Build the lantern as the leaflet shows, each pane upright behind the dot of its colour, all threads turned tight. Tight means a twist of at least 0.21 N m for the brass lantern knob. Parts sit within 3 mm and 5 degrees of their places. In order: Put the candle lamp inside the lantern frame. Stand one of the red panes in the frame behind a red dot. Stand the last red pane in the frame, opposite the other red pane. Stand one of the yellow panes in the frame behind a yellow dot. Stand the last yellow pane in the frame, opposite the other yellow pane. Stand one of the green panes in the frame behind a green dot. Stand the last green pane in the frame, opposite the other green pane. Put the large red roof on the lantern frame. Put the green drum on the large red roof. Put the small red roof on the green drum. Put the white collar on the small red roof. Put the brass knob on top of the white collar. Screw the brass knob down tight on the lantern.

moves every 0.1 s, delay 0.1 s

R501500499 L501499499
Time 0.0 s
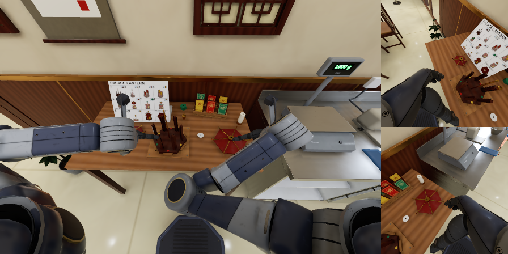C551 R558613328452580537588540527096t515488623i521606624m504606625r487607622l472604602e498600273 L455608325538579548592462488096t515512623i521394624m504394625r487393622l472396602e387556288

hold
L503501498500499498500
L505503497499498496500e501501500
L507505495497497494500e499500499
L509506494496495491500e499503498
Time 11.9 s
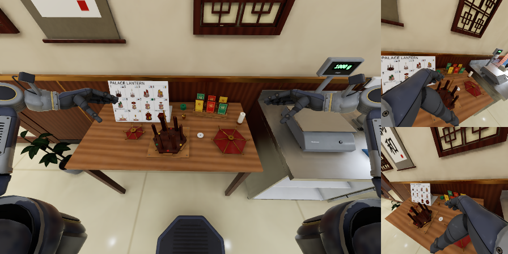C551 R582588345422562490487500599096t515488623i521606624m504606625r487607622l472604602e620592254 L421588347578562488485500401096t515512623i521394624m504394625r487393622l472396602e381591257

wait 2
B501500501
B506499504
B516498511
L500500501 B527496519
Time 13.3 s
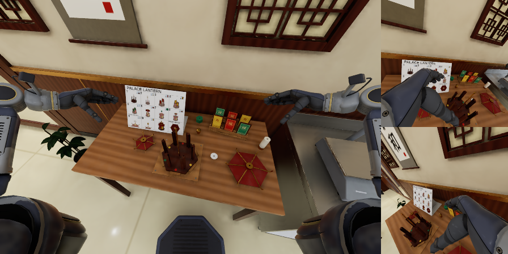C551 R582588345422562490487500599096t515488623i521606624m504606625r487607622l472604602e620591257 L421588347578562488485500401096t515512623i521394624m504394625r487393622l472396602e381591257

B530496521
B521497515
B510499507
hold
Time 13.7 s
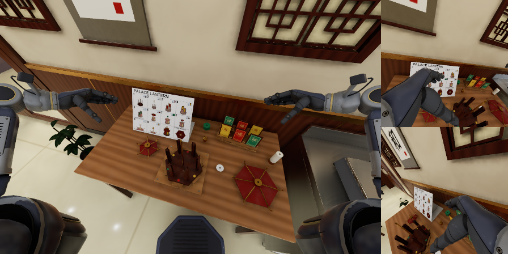C551 R582588344422562490487500599096t515488623i521606624m504606625r487607622l472604602e620591253 L421588346578562488485500401096t515512623i521394624m504394625r487393622l472396602e381591255

hold
hold
hold
hold
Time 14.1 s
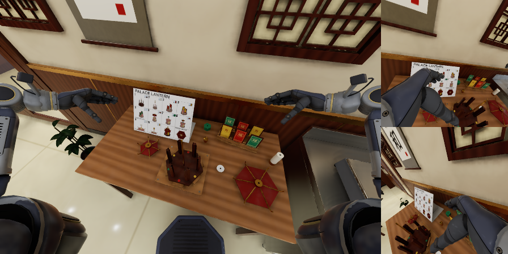C550 R582587345422562490487500599096t515488623i521606624m504606625r487607622l472604602e620592255 L421587347578562488485500401096t515512623i521394624m504394625r487393622l472396602e381591258

hold
hold
hold
hold
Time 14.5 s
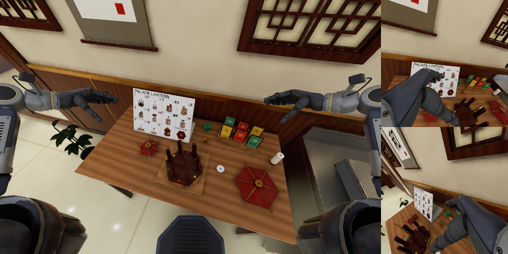C551 R582588345422562490487500599096t515488623i521606624m504606625r487607622l472604602e620591254 L421588347578562488485500401096t515512623i521394624m504394625r487393622l472396602e381591257

hold
R500503500e500503502 L500503500e500503502
R500511500e500510501 L500511500e500510501
R500518499e500517501 L500518499e500517501
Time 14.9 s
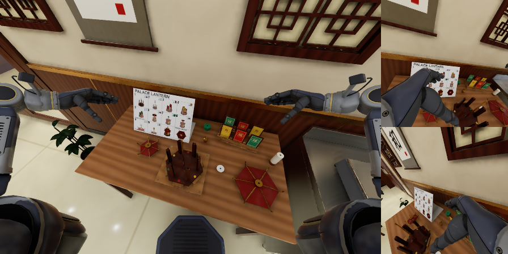C551 R582588345422562490487500599096t515488623i521606624m504606625r487607622l472604602e620592254 L421588347578562488485500401096t515512623i521394624m504394625r487393622l472396602e381592257

R500519498e500520501 L500519499e500520501
R500516498e500518502 L500516498e500518501
R500510499e500511502 L500510498e500511501
hold
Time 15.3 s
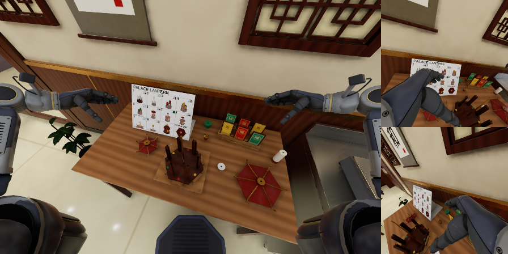C551 R582588345422562490487500599096t515488623i521606624m504606625r487607622l472604602e620592254 L421588347578562488485500401096t515512623i521394624m504394625r487393622l472396602e381591257

hold
hold
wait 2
Rr500499500
Ri501500500m501500500r500480501l501492504
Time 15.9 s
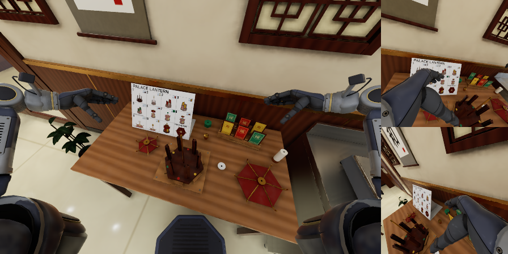C551 R582588345422562490487500599096t515488623i521606624m504606625r487607622l472604602e620592254 L421588347578562488485500401096t515512623i521394624m504394625r487393622l472396602e381591257

Ri502500500m502500500r501448487l503463506
Ri502500500r502438457l507439486
Rr502460448l506448460
Rr502488463l504475456
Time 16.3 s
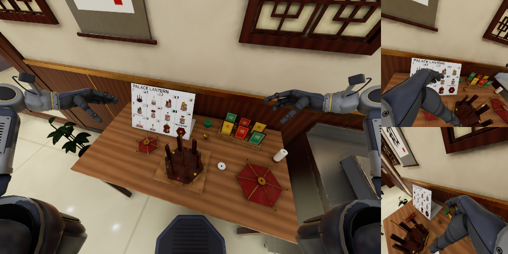C551 R582588345422562490487500599096t515488623i523605624m506606625r489544592l477550599e620592254 L421588347578562488485500401096t515512623i521394624m504394625r487393622l472396602e381591257

Rr501499488l500497472
Rr500500498l500500492
R501501498t500504501i500493501m500496500r500500497l500501496
R508507498500500499500t500512501i500485501m500488500
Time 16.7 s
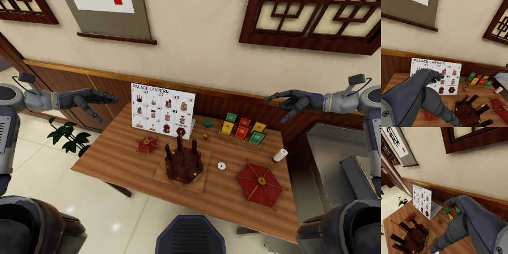C551 R582588345422562490487500599096t515488623i523605624m506606625r490540569l479538562e620592254 L421588347578562488485500401096t515512623i521394624m504394625r487393622l472396602e381591257

R516514497501499498500i501486501m500488500
R523521496501499495500t500513500i501489500m500488500
R529527495501499493500t500507500i500496500m500489500
R532531494502498491500t500506500i500496500m500495500
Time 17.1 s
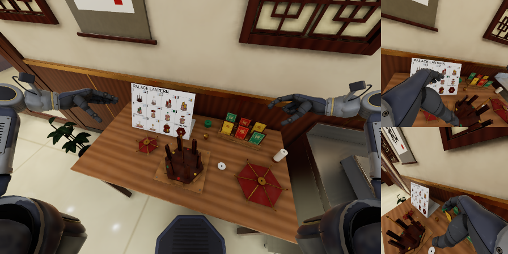C551 R590596344425566490486500599071t515503624i524588626m506591625r490540567l478539560e619593253 L421588347578562488485500401096t515512623i521394624m504394625r487393622l472396602e381591257

R533533494502497490500t500502500i500501500m501500500e501499497
R533534495502497490500t500509500i500496500m500498500r500501499l501500499e502498498
R533535495502498490500t500502500i500499500l501500500e501500499
R532535495502498490500t500508500i500496500m500495500r500500499l500500499e499501500
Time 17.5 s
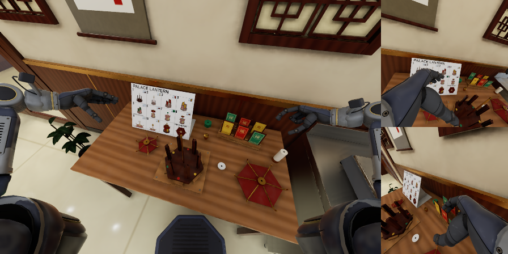C551 R605611342436576489482499598061t515510624i524585626m506587625r490540566l479539559e620593252 L421588347578562488485500401096t515512623i521394624m504394625r487393622l472396602e381591257

R531536495502498490500t500498500i500501500m500499500r500499500l500500501e499501502
R529537495502498490500i500501500e499502503
R528537495502498490500e499502504
R527538496502498489500m500501500r500501500
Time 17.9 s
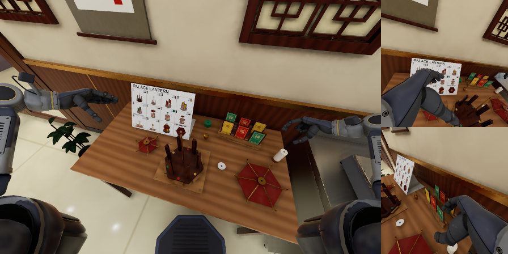C551 R619627340448585490479499598060t515509624i524585626m506585625r490540566l479539560e619594252 L421588347578562488485500401096t515512623i521394624m504394625r487393622l472396602e381591257

R525539496502498490500
R521538496502498491500
R516534496502498492500
R509526498501499495500
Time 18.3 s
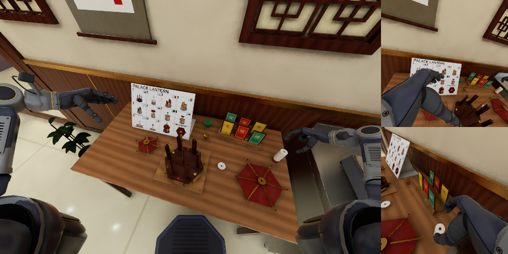C551 R629645339460591490476500597061t515509624i524585626m506585625r490541566l479539560e617597255 L421588347578562488485500401096t515512623i521394624m504394625r487393622l472396602e381591257

R504517499
R501510499500500499500
R500504499
hold
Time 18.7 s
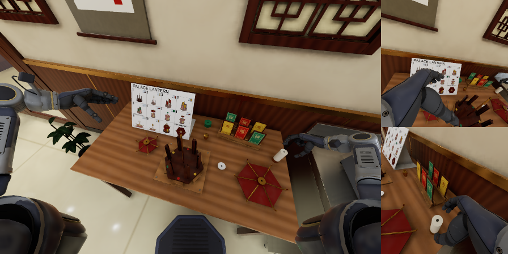C551 R631652338463592491475500597061t515509624i524585626m506585625r490541566l479539560e616598256 L421588347578562488485500401096t515512623i521394624m504394625r487393622l472396602e381591257

hold
hold
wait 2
R494505501
R488511502501500499500e498506498
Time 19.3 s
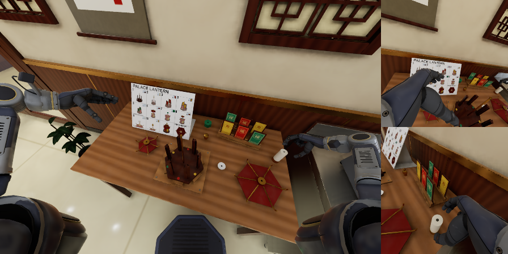C551 R630653339463593491476500597061t515509624i524585626m506585625r490541566l479539560e616599256 L421588347578562488485500401096t515512623i521394624m504394625r487393622l472396602e381591257

R489515501
R494516500
R498515500 L500499499
R499513499
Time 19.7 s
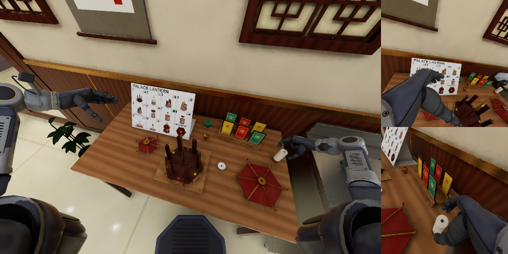C551 R628660339464593491475500597061t515509624i524585626m506585625r490541566l479539560e614601256 L421587347578562488485500401096t515512623i521394624m504394625r487393622l472396602e381591257

R500508499
R500502499
hold
hold
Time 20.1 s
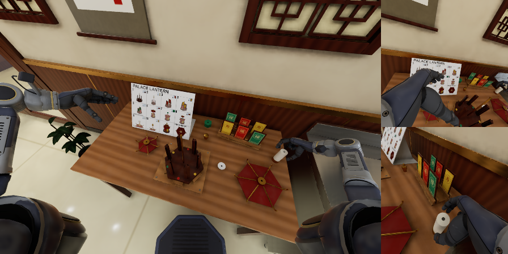C551 R627662339464593491476500597061t515509624i524585626m506585625r490541566l479539560e613602256 L421587347578562488485500401096t515512623i521394624m504394625r487393622l472396602e381591257

hold
Rt500505500i500496500m500495500
hold
Rt500505500i500496500m500495500
Rt500504500i500495500m500495500
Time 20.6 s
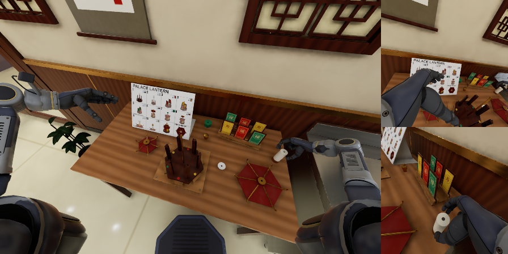C551 R627662339464593491475500597053t515513624i524581626m506580625r490541566l479539560e613602256 L421587347578562488485500401096t515512623i521394624m504394625r487393622l472396602e381591257

Rt500504500i500495500m500495500
Rt500504500i500495500m500495500
Rt500504500i500494500m500495500
Rt500504500i500494500m500495500
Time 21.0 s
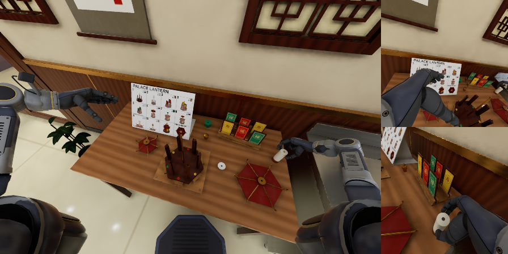C551 R627662339464593491475500597041t515518624i524575626m506574625r490541566l479539560e613602256 L421587347578562488485500401096t515512623i521394624m504394625r487393622l472396602e381591257

Rt500504500i500494500m500495500
Rt500504500i500494500m500495500
Rt499504500i500494500m500495500
Rt499504500i500494500m500495500
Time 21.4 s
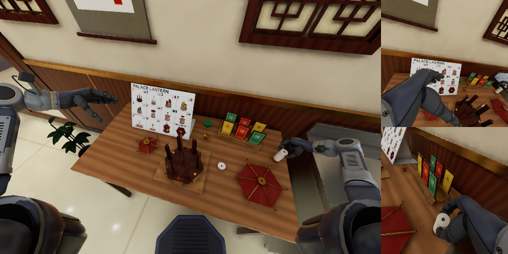C551 R627662339464593491475500597031t515522625i524567626m506568626r490541566l479539560e613602256 L421587347578562488485500401096t515512623i521394624m504394625r487393622l472396602e381591257

Rt500503499i500498499m500499499
Rt501510498i499496498m500496498r500500498l500500498
Rt502517496i499493497m500494497r500500497
Rt502518496i499491498m500492497l501500497
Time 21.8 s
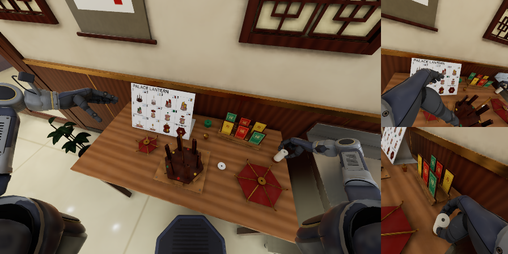C551 R627662339464593491475500597028t515523624i524566625m506567625r490541564l479539559e613602256 L421587347578562488485500401096t515512623i521394624m504394625r487393622l472396602e381591257

R499494499r500500497
R498484499r500500497l501501497
R493474498500499500500
R483468498500497500500r500500497l500500498
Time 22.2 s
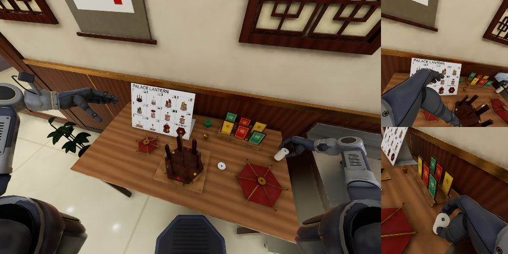C551 R626656339464593491475500597028t515524624i524566626m506567625r491540561l479540555e614601254 L421587347578562488485500401096t515512623i521394624m504394625r487393622l472396602e381591257

R473466498500496500500i498490497l500500498e504496487
R465466498500495500500r499501497l500500498e504496488
R461466497500493501500e503497492
R459468497500492501500l500501498e502498496
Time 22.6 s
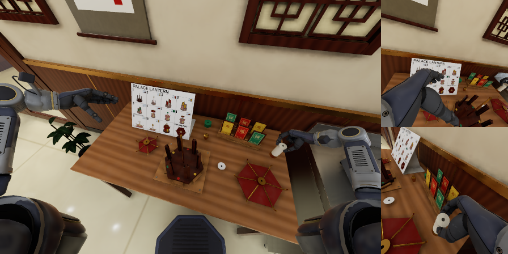C551 R612641339465593488467500594028t515524624i524566625m506567625r490541558l479540553e616600249 L421588347578562488485500401096t515512623i521394624m504394625r487393622l472396602e381591257

R458469498500492500500e502497499
R458470497500493500500r500501499e502497502
R457471497500493501500e503495505
R456472497500492501500
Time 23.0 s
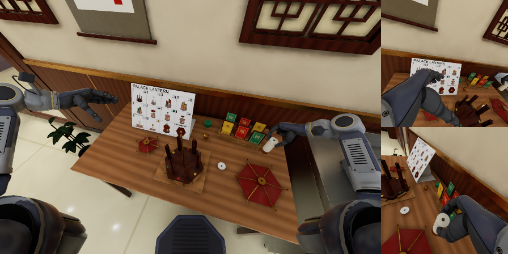C551 R594628338467593484457500590028t515524624i524566625m506567625r490542557l479541552e617599249 L421588347578562488485500401096t515512623i521394624m504394625r487393622l472396602e381591257

R456472497500492501500m500493498r500501499l500501499
R456472498500492501500
R456473498500492500500e503490517
R455474497500492500500e503488519
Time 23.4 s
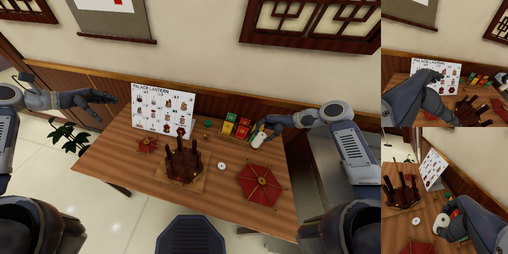C551 R574617337469593480446500584028t515524624i524566625m506567625r490543556l478542551e618596255 L421587347578562488485500401096t515512623i521394624m504394625r487393622l472396602e381591257

R455475496500493501500e501489522
R455475497500493501500e499489525
R455475497500492500500e498487528
R455476497500492500500e496486531
